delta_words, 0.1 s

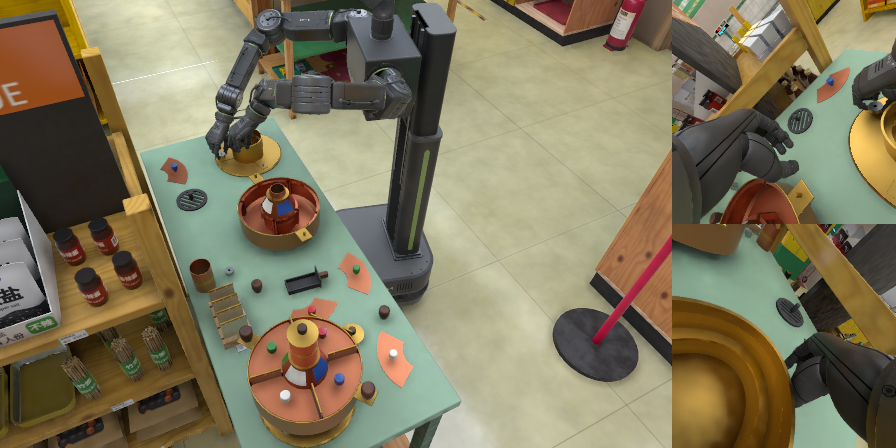R -386 1139 1374, -3 100 -1, -49 -2 -87, 10, tips 14 24 104, 13 57 105, 6 38 58, -9 34 52, -18 34 47. L -280 996 1238, 0 100 0, 93 0 37, 16, tips 13 -25 105, 20 -54 105, 5 -53 105, -9 -34 56, -18 -33 50. Base. Camera 1170, 1 74 68, 100 -1 0

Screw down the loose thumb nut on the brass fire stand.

R right 0 open 5t500496500i499504499m500500500r500500499l500500500 L right 0 tipaway 0 open 1t500500500i500500500m500500500r500501499l501500499 B500500500
